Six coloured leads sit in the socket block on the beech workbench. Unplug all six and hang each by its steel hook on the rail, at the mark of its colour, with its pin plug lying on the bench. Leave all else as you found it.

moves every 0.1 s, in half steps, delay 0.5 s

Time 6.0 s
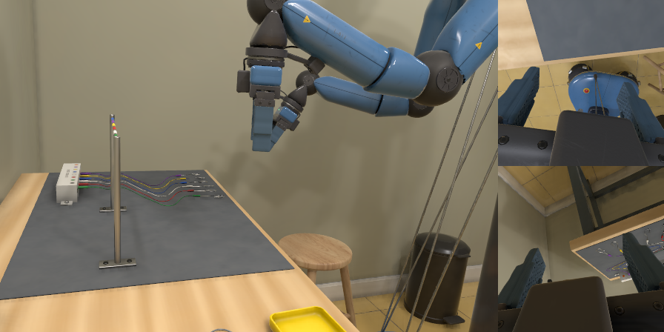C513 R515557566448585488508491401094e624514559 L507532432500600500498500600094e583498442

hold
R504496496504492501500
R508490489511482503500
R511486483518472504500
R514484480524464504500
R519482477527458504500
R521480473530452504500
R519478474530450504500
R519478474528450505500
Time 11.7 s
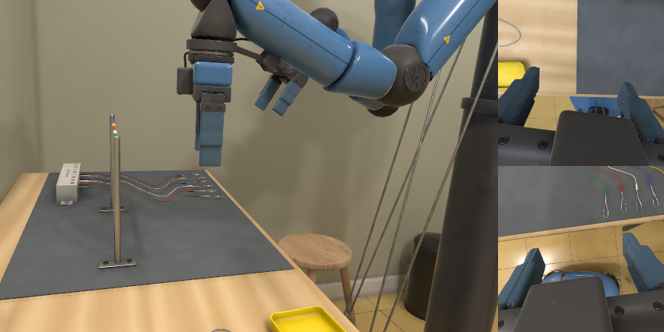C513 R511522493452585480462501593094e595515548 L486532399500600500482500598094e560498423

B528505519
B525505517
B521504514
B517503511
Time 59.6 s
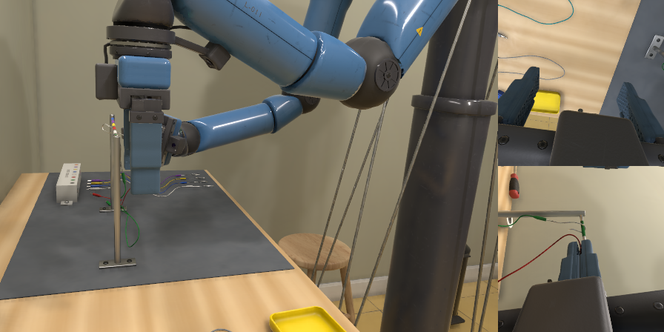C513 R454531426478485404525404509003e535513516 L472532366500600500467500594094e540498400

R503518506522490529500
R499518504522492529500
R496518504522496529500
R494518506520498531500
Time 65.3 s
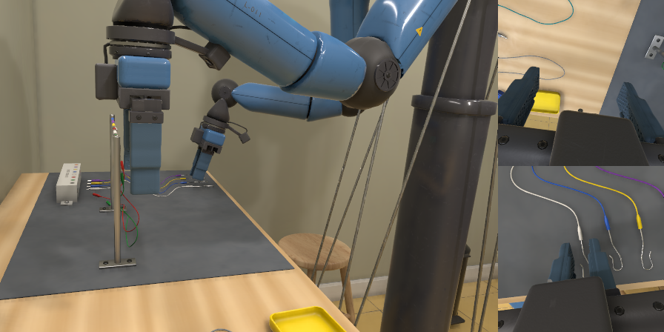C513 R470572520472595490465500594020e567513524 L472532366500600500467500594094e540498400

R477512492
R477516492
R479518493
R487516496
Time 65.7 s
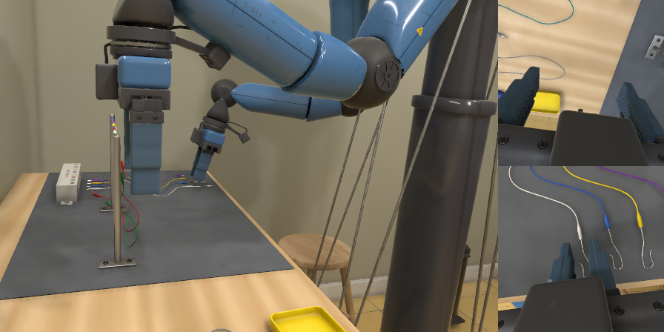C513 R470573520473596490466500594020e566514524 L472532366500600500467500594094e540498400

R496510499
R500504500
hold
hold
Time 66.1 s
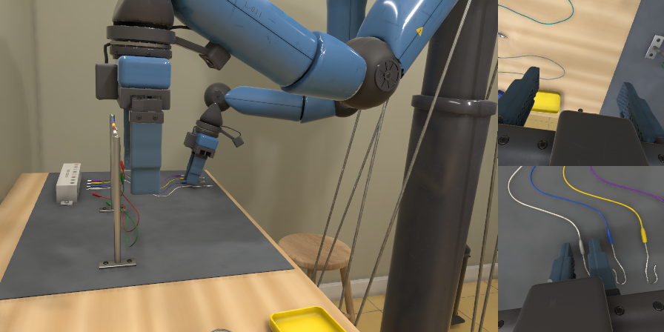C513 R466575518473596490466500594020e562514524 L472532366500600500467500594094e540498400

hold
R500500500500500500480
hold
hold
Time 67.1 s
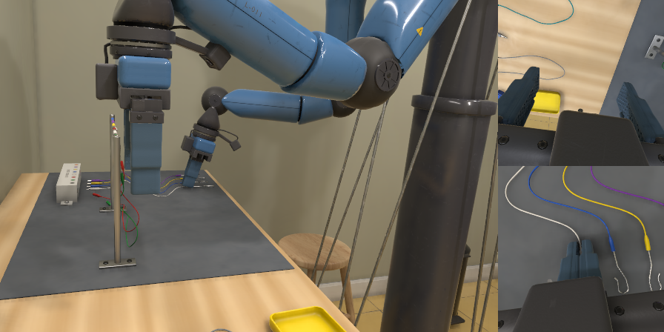C513 R465577518472596490466500594003e560514524 L472532366500600500467500594094e540498400

R488426472512482537500
R488426458516474544500
R490440444519466543500
R493456432519462541500
R496468427519460541500
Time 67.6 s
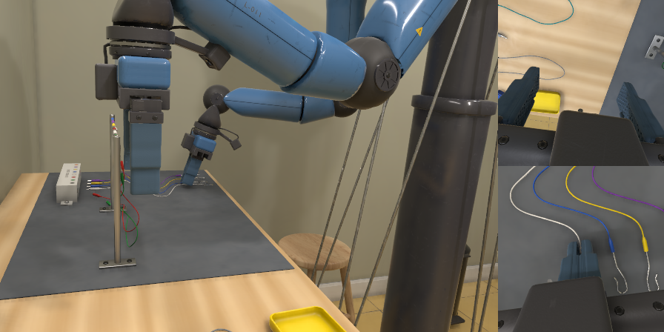C513 R464573517465593491464495593003e565514525 L472532366500600500467500594094e540498400

R497472422518458539500
R498474421516458538500
R501474418515458539500
R502474416514458541500
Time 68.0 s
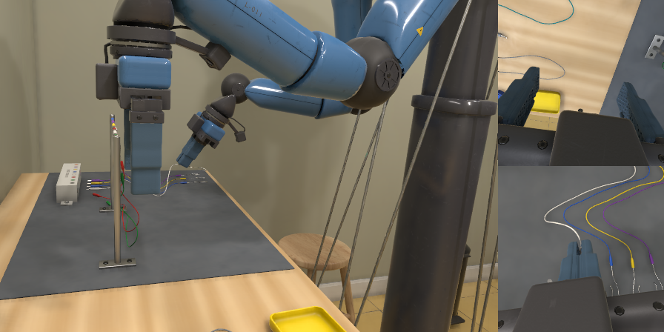C513 R461560508443582493452474584003e573512529 L472532366500600500467500594094e540498400

R504474415512458542500
R502474414512458542500
R504472412511458544500
R505472411508460544500
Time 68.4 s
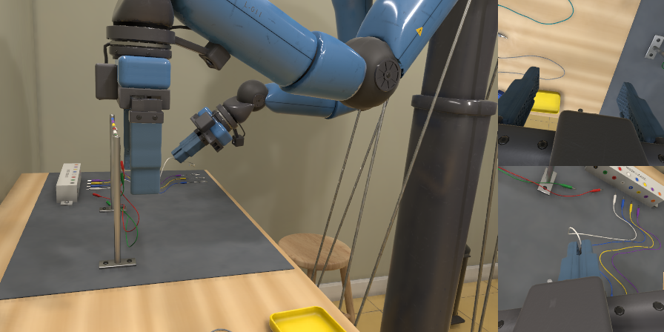C513 R461553492425564483441447561003e577510537 L472532366500600500467500594094e540498400

R508472408508460544500
R509472406508460544500
R511472405507460542500
R512472406505460544500
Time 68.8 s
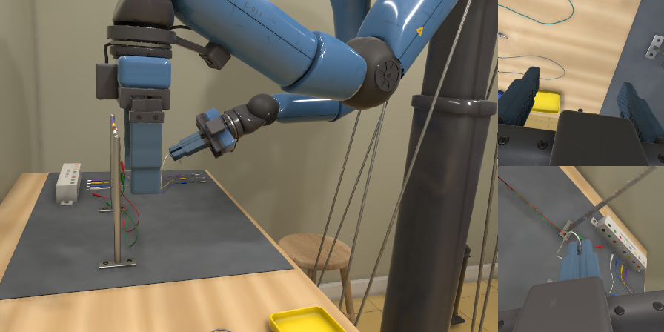C513 R461546471417538460448421534003e573510541 L472532366500600500467500594094e540498400

R512474406505458544500
R514474405505458544500
R515474406504458542500
R514474408504456540500
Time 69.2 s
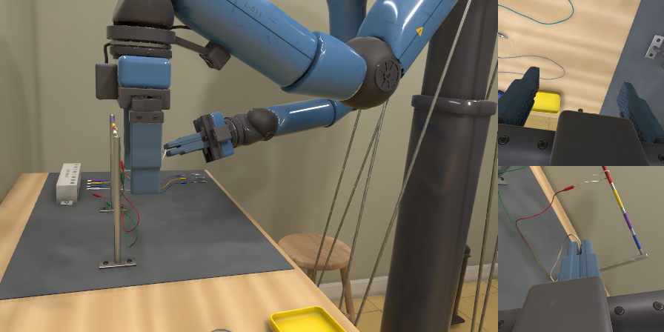C513 R463540453422517440467407518003e568512539 L472532366500600500467500594094e540498400

R507476418505458538500
R492478437505464532500
R475482468503474523500
R462486499502486510500
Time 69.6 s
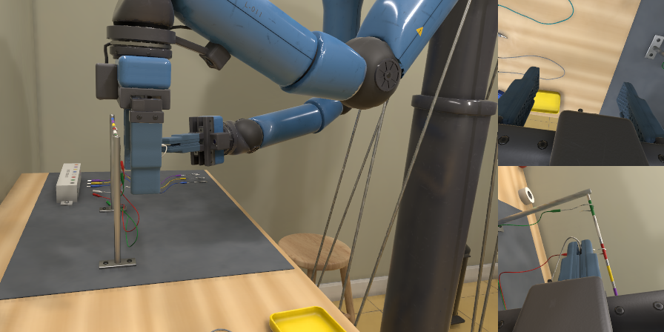C513 R466534433442496419495400508003e558514531 L472532366500600500467500594094e540498400

R459490516500496503500
R464492521
R475496518
R487496507
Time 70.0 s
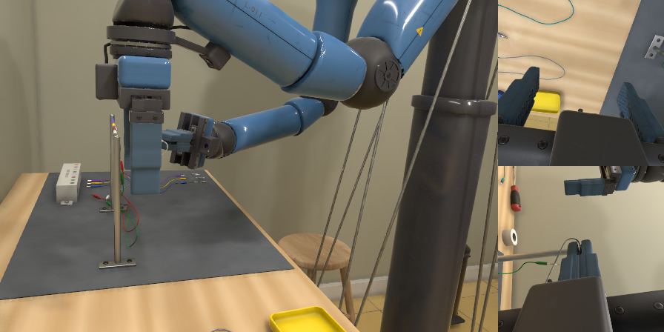C513 R467528414474486404523403508003e541514517 L472532366500600500467500594094e540498400

hold
hold
hold
hold
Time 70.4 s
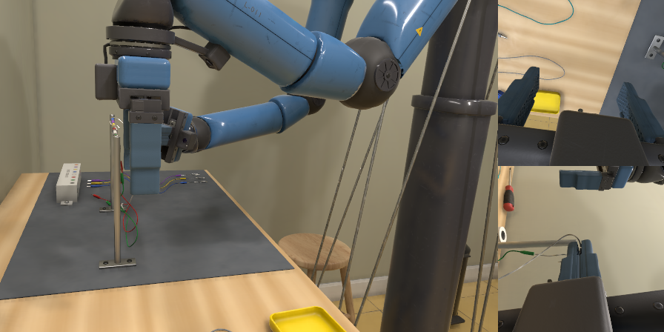C513 R459527417478485404525404509003e536513515 L472532366500600500467500594094e540498400

R497508500
R496516499
R500518494
R507514490
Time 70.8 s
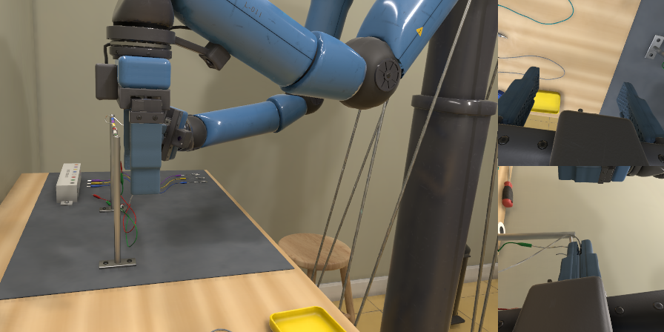C513 R458526418478485404525404509003e536513515 L472532366500600500467500594094e540498400

R512510487501500501500
R514510488503498503500
R513510495506494508500
R510510498510490515500
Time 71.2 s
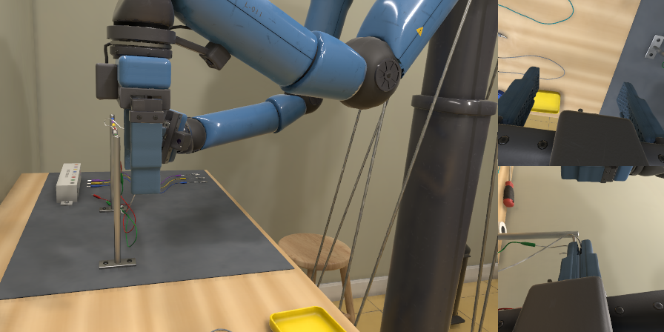C513 R458528418478485404525404509003e535513514 L472532366500600500467500594094e540498400

R506514503517488522500
R503518506520488528500
R502518507520490528500
R500518506522494529500
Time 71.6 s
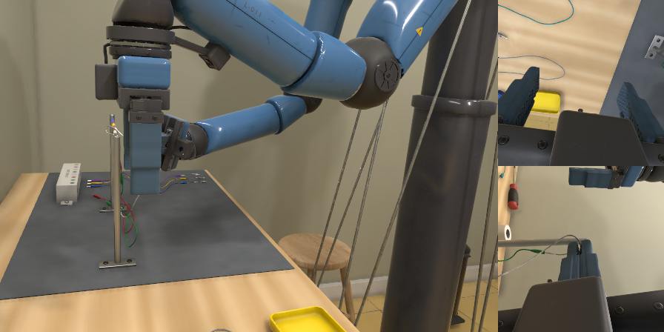C513 R460531415480486403527404508003e535513514 L472532366500600500467500594094e540498400

R497518506522496529500
R494520506522498529500
R490516504520502531500
R489516506520504531500
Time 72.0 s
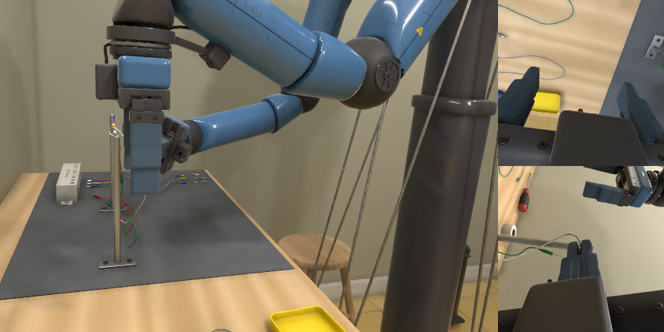C513 R461534415488494401541409500003e533512513 L472532366500600500467500594094e540498400

R489514506519504529500
R490512504518506528500
R492508503513506521500
R494506503509506514500
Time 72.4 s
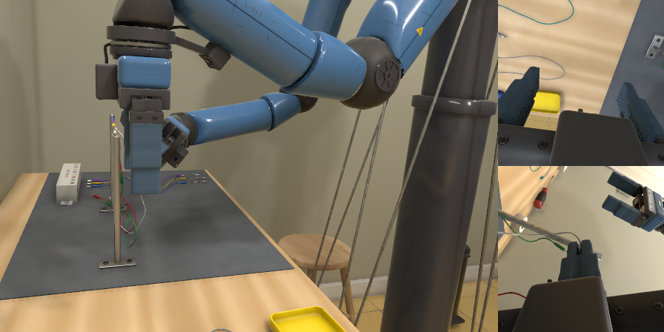C513 R461538417492508401560421488003e532512514 L472532366500600500467500594094e540498400

R496502502
R500500500500500503500
hold
R500500500500500500500
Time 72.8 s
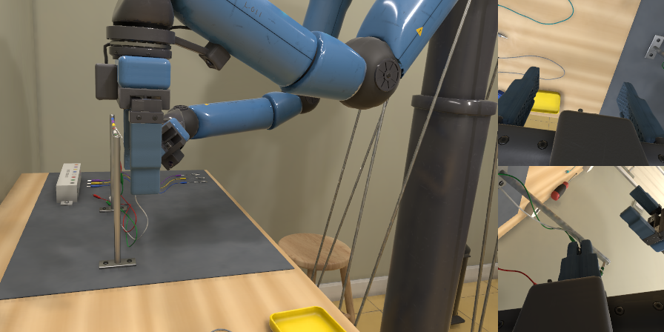C513 R458542418485520403576439476003e534513514 L472532366500600500467500594094e540498400

R500500500500500500517
hold
hold
hold
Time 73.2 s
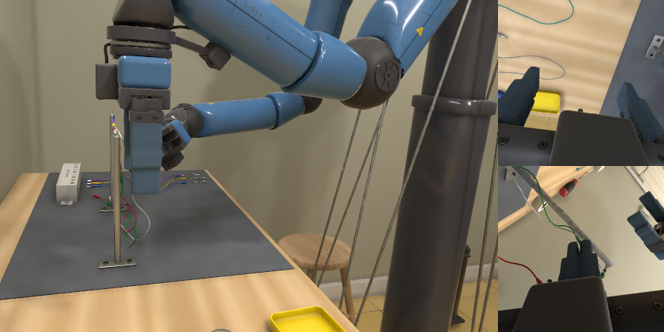C513 R457543418481522404579446472003e535513515 L472532366500600500467500594094e540498400

R500498503
R496500516
R496500530500502500500
R505496547494510497500
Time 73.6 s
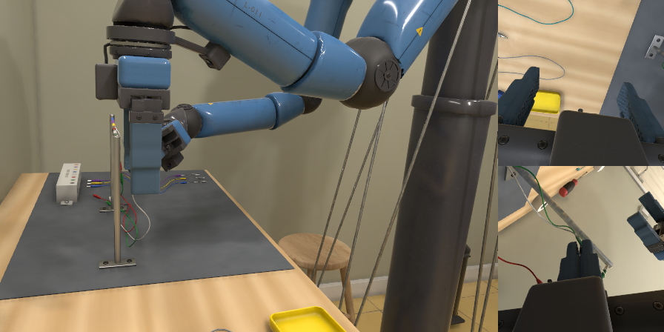C513 R457543418481522404579446472019e535513515 L472532366500600500467500594094e540498400

R514490563487520493500
R524484576480532486500
R527482584473544479500
R520492586470552474500
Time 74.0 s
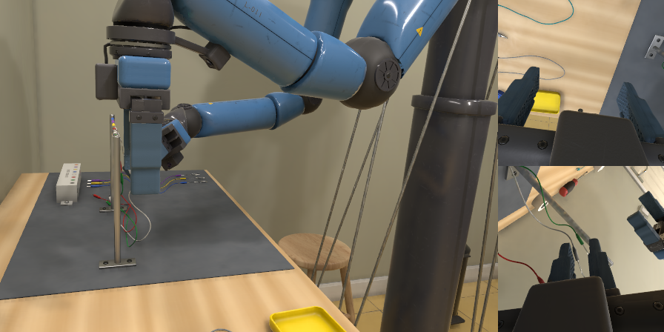C513 R456543420481522404579446472020e536513516 L472532366500600500467500594094e540498400

R506502583471554469500
R495510584472554465500
R488514582472554462500
R486518584474554461500
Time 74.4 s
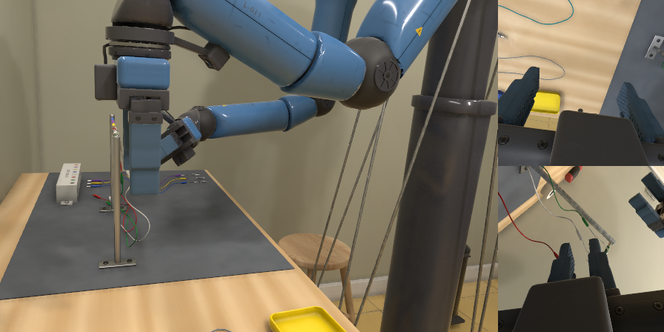C513 R459541432468516406571439466020e548515523 L472532366500600500467500594094e540498399

R488520585474552461500
R490518585474552461500
R492520586475552460500
R492520584475550460500
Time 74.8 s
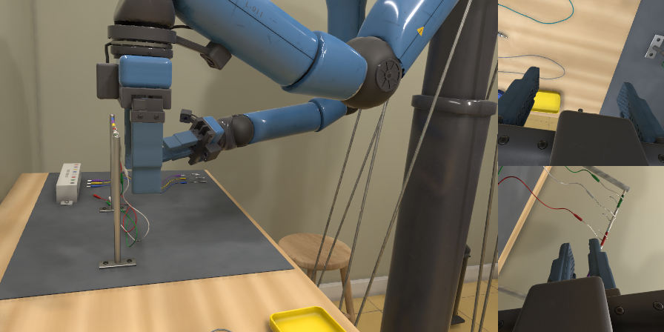C513 R461540451437508423539418459020e566513532 L472532366500600500467500594094e540498400

R493522582474550458500
R493522582474550458500
R497524581472548457500
R500524575471548458500
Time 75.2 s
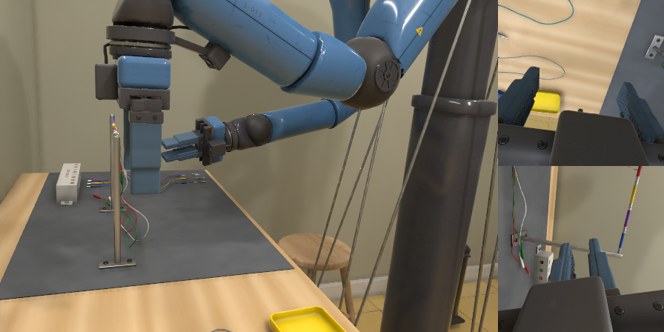C513 R459545469415518450498405469020e574511538 L472532366500600500467500594094e540498399

R502522574471550458500
R502520571469548460500
R503522569469548460500
R506526566467546460500
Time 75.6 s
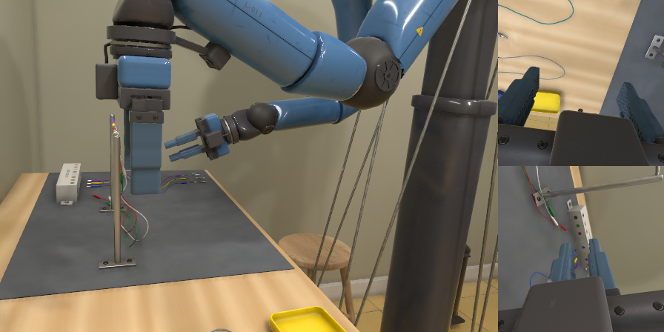C513 R457549488411539477461408496020e578509539 L472532366500600500467500594094e540498400

R508528563467544460500
R513534562465544458500
R517540558465542458500
R524546550465536458500
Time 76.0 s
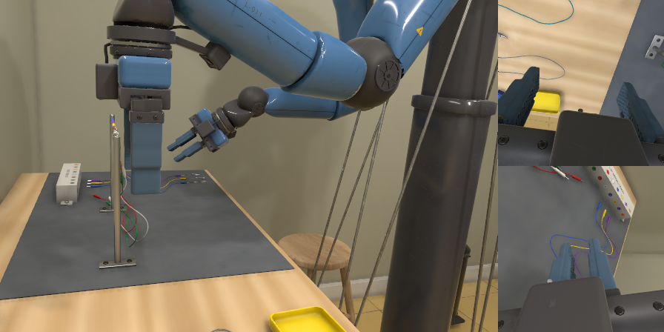C513 R457554504422563496440427533020e578510534 L472532366500600500467500594094e540498400

R525546543468530461500
R520538531475524468500
R516526518484516476500
R509514508
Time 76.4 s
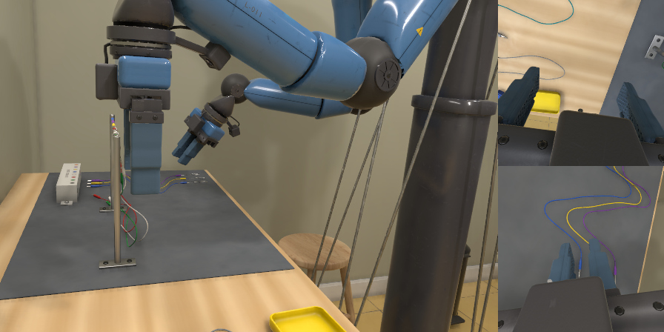C513 R459561518445583500440460569020e571512526 L472532366500600500467500594094e540498400

R503504503
R501500501500500500500
R500498500
R499500499
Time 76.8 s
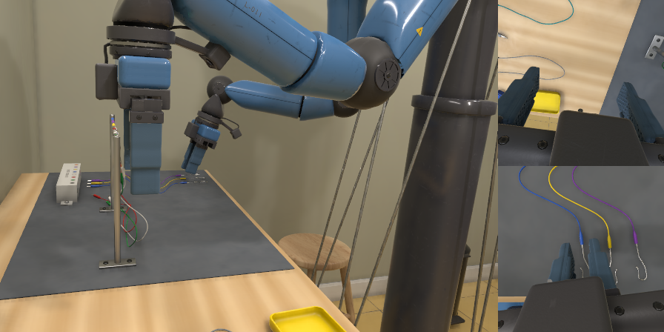C513 R464571528471595488453497588020e560514523 L472532366500600500467500594094e540498400

R491504495
R483510492
R477516489
R479518488
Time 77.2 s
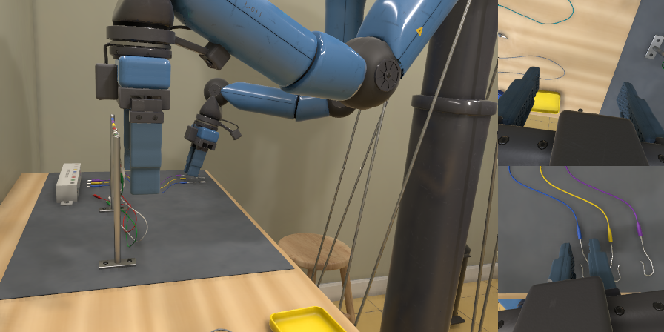C513 R465572528474596487454500589020e560514523 L472532366500600500467500594094e540498400

R486516492
R493514496
R497508500
hold
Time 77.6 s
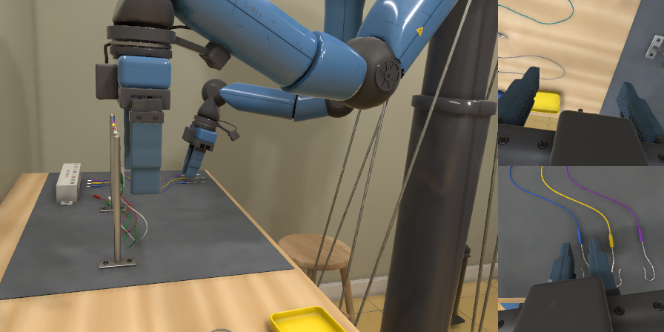C513 R463573527474595487454500589020e558515523 L472532366500600500467500594094e540498400

hold
hold
R500500500500500500479
hold
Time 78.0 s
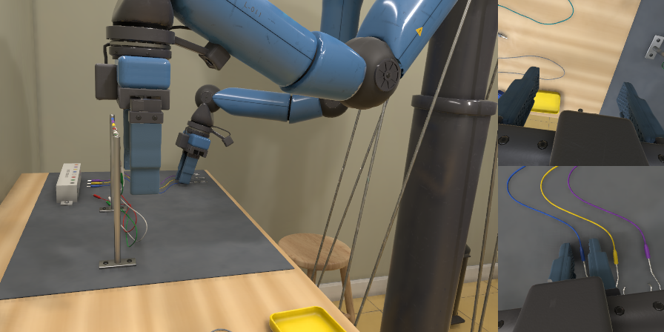C513 R460577525474596487454500589020e555515524 L472532366500600500467500594094e540498400

hold
hold
hold
hold
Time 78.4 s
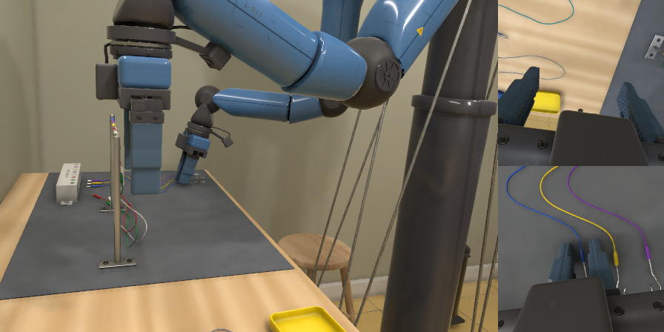C513 R460577525474595487454500589021e554515524 L472532366500600500467500594094e540498400

R499490499502498504500
R493470496506496514500
R488448489512494528500
R487432479518490539500
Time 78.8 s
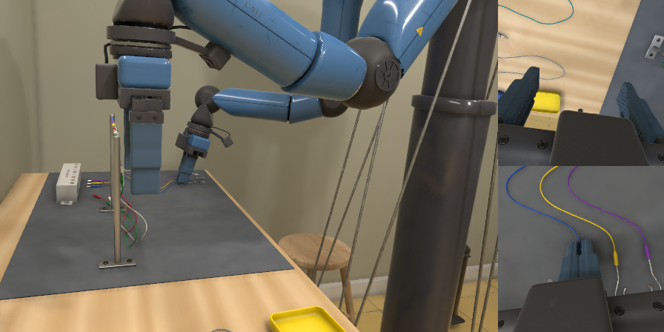C513 R460577525473595487454500589004e554515524 L472532366500600500467500594094e540498400

R485428469522484546500
R485438461525478549500
R485450452526474548500
R488462447525472546500
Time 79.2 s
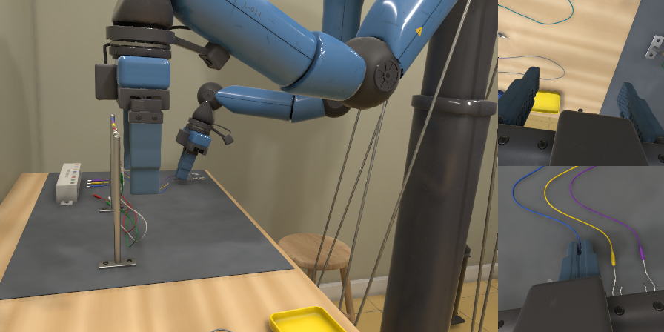C513 R458571524464593490452491587003e559514524 L472532366500600500467500594094e540498400

R490468444524470545500
R492470442521466545500
R492470439518464545500
R494470439518466545500
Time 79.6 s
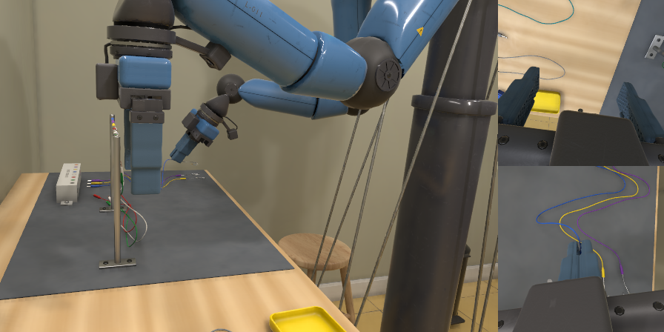C513 R455559517438578498449462577003e570513525 L472532366500600500467500594094e540498399

R494470436518466545500
R496470435515464545500
R499470435514462544500
R500470431512462542500
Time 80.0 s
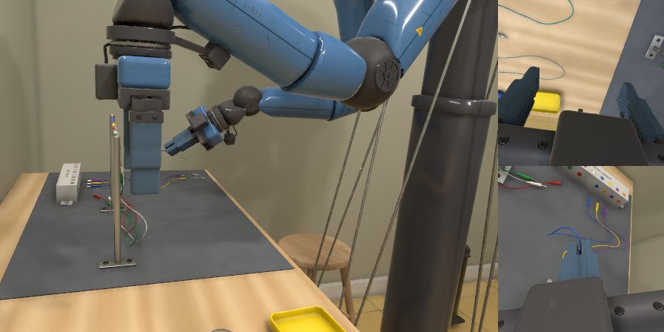C513 R453552505416554492451433556003e578510532 L472532366500600500467500594094e540498400

R500470431509460542500
R501470429509458542500
R504472429512458539500
R504472432511456538500
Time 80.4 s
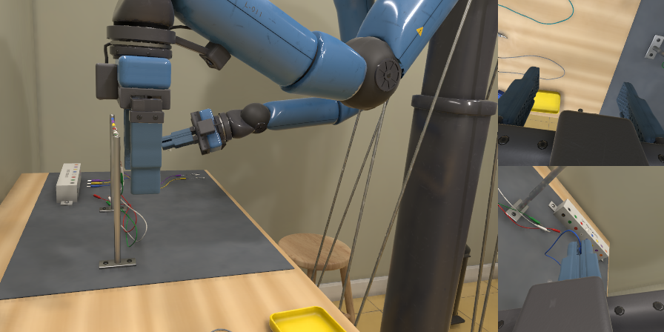C513 R452545491407525473466413535003e579510535 L472532366500600500467500594094e540498400

R506474433509454537500
R504474435509454534500
R504474438511452532500
R506476442512450531500
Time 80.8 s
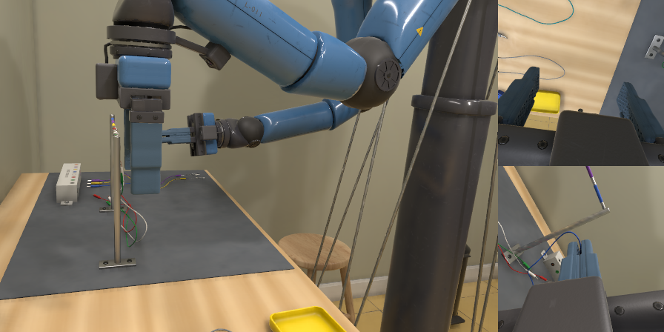C513 R453537474418498443490402518003e573512531 L472532366500600500467500594094e540498400

R499478452513452527500
R485480466512458522500
R471482486509470517500
R462486508504484507500
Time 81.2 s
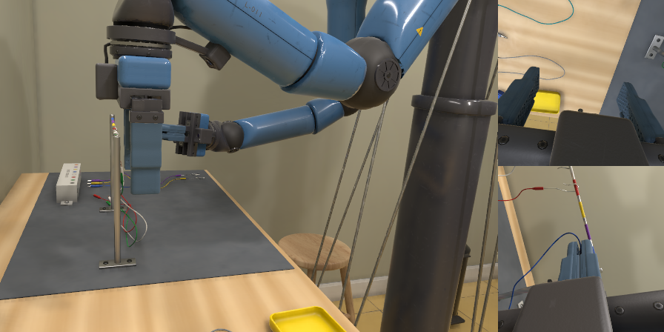C513 R455533461441485421509401512003e564514528 L472532366500600500467500594094e540498400

R459490522
R462490522
R475492515
R489498506501500501500
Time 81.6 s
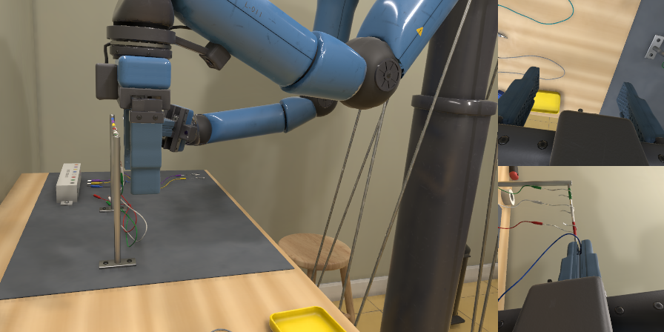C513 R454529451474485405524403509003e546515523 L472532366500600500467500594094e540498400

hold
R500498500
hold
hold
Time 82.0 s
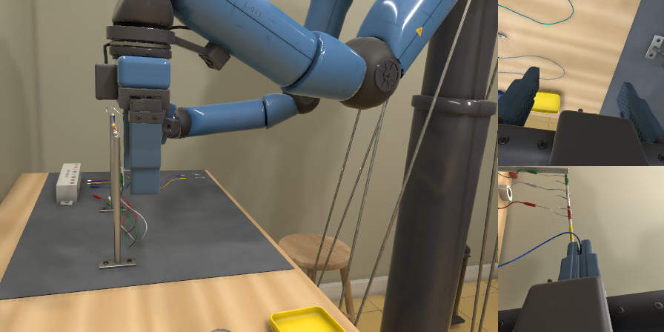C513 R446527455478486403525404509003e535513522 L472532366500600500467500594094e540498400

hold
hold
hold
R499508499
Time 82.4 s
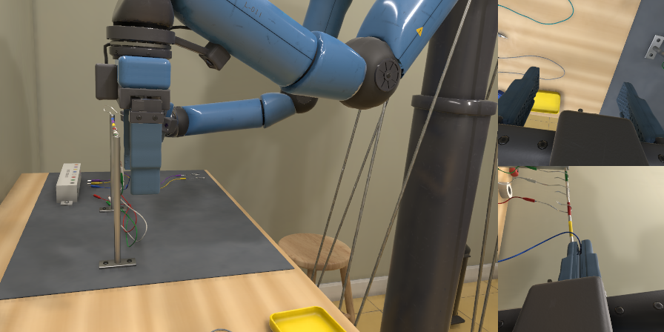C513 R445526455478486403525404508003e534513522 L472532366500600500467500594094e540498400

R497516497
R501518493
R507514490
R513510490
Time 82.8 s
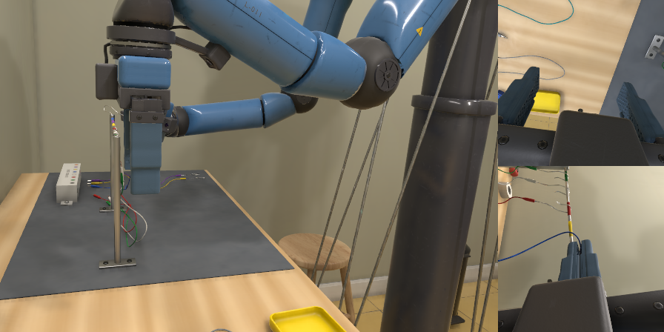C513 R445526455478486403525404508003e534513522 L472532366500600500467500594094e540498400

R515508490500498503500
R514510494506494508500
R508512500512492517500
R506514503517490522500
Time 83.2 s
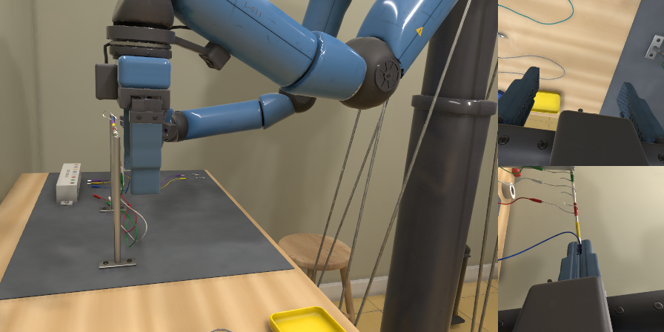C513 R445530454478486403525404508003e533513522 L472532366500600500467500594094e540498400

R504518504519488526500
R500518506520490528500
R499520507522492529500
R497518506522496529500
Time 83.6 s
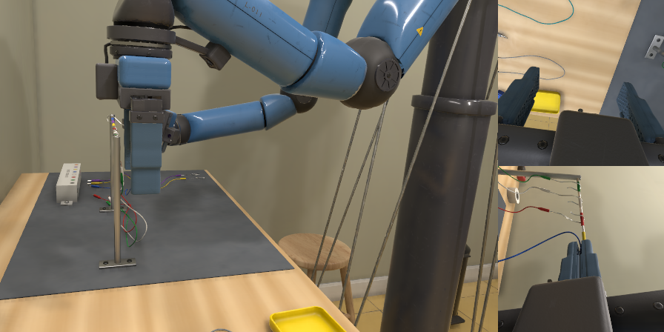C513 R448532453483489402532405505003e533513521 L472532366500600500467500594094e540498400

R493518504522498529500
R492518506520502531500
R489516506520504531500
R489514506519506529500
